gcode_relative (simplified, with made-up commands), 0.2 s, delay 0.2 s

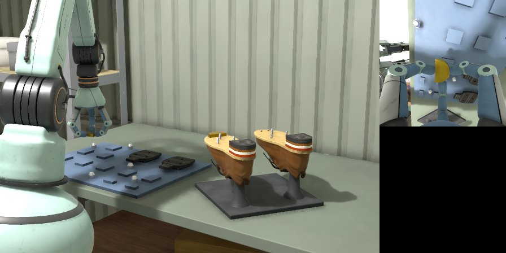R 331 224 894, 1 1 -100, 95 -30 1, 29, tips 0 -24 132, 19 11 132, -19 11 132. Base. Camera -780 -982 1295, 78 59 -23, 60 -80 -1

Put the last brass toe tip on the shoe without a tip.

G91 G1 X16.2 Y-34.4 Z10.3 A0.1 B0.0 C3.6 S14.3
